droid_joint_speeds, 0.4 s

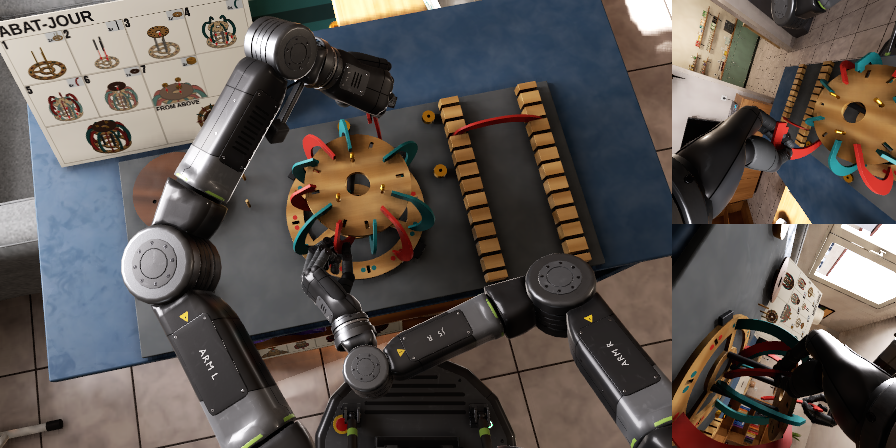R joints 60 -13 -107 96 -18 -93 19, 383 195 130, 91 -29 -31, 32 95 4, 0, tips 14 36 124, 24 49 125, 6 53 125, -10 40 63, -21 39 56. L joints 88 35 -73 67 114 -77 -85, 579 150 268, 32 -11 -94, 32 95 0, 0, tips 14 -41 123, 23 -51 125, 5 -53 125, -10 -43 56, -22 -42 51. Torso joints 324. Base. Camera 138 190 1165, 27 1 -96, 0 -100 -1

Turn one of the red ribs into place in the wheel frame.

[-0.11, 0.04, 0.30, 0.13, 0.13, 0.01, -0.19, 1.00, 0.000, 0.000, 0.000, -0.002, 0.001, 0.002, 0.000, 0.000, 0.000, 0.000, 0.000, -0.007, -0.001, 0.000, -0.004, 0.00, 0.00, 0.00, 0.00, 0.00, 0.00, 0.00, 1.00, 0.000, 0.000, 0.000, 0.000, 0.000, 0.000, 0.000, 0.000, 0.000, 0.000, 0.000, 0.000, 0.000, 0.000, 0.000, 0.001, 0.000, 0.000, 0.000]
